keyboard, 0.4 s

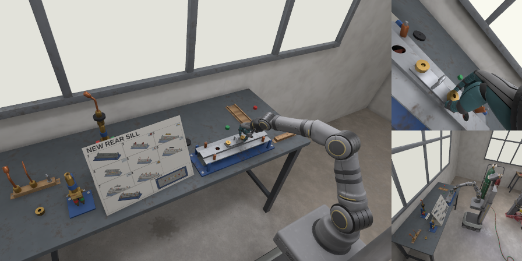R 300 865 914, 0 100 0, -46 0 89, 15, tips 14 21 105, 12 59 106, 6 38 59. Base. Camera 960, 4 67 74, 100 -7 0

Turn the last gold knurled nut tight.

> f1 x7 thumb -15 7 0 index 14 -6 0
